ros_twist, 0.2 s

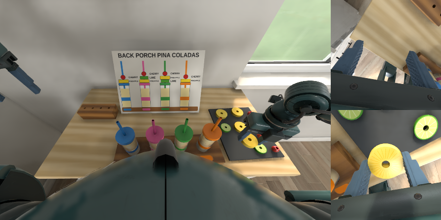R 284 -309 93, 0 0 -100, -24 -97 0, 51. L 338 412 269, -1 0 -100, 42 -91 0, 71. Base. Head 0 50. Camera 106 0 471, 64 0 -77, 0 -100 0

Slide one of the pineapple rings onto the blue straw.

right_twist: {linear: {x: -0.005, y: 0.049, z: 0.242}, angular: {x: 0.00, y: -0.01, z: 0.04}}
right_gripper: {position: 0.045}
left_twist: {linear: {x: 0.000, y: 0.000, z: 0.000}, angular: {x: 0.00, y: 0.00, z: 0.00}}
left_gripper: {position: 0.071}
cmd_vel: {linear: {x: 0.000, y: 0.000}, angular: {z: 0.00}}
head: {pan: 0.00, tilt: 0.00}
